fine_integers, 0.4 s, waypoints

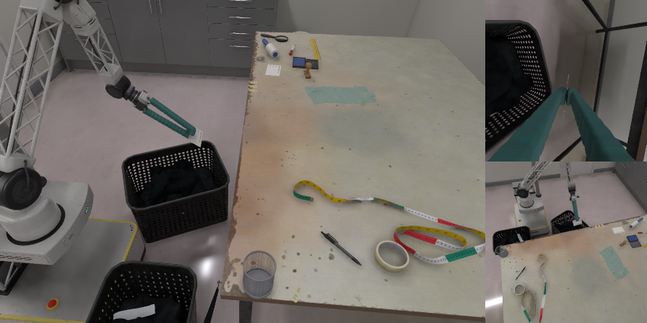R 548 619 604, 79 0 -62, 62 0 79, 0. Camera 923 -676 1617, -5 73 -68, 100 8 1
54806,61919,60401,16798,16797,8118,0

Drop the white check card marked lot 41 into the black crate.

51701,61992,46063,18130,18200,6553,52
